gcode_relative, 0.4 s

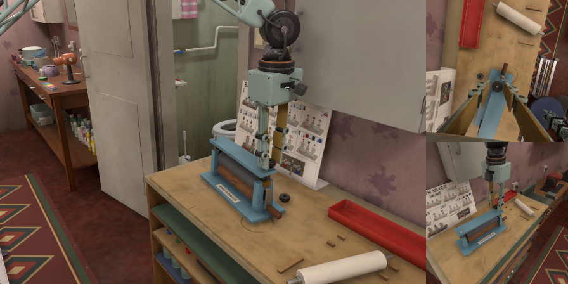R 802 -523 187, 0 0 -100, -100 -2 0, 42. Base. Camera 151 -1112 591, 56 73 -38, 79 -61 0

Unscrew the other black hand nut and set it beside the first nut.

G91 G1 X-0.4 Y-0.3 Z0.0 A0.0 B0.1 C-34.9 S42.2
